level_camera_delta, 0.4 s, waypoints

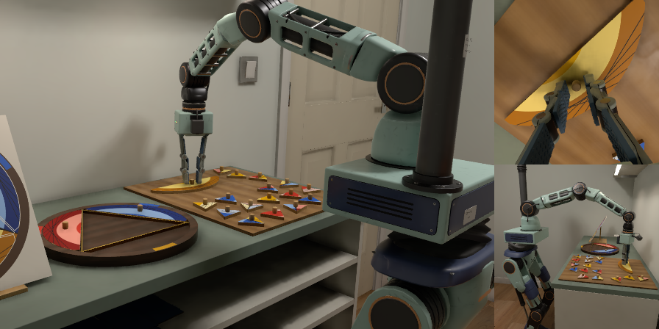R -140 368 1454, -1 100 0, 94 1 33, 24. Base. Camera 410, 1 22 98, 100 -4 0

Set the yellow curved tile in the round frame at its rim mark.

R500502500501500499483 B500500500
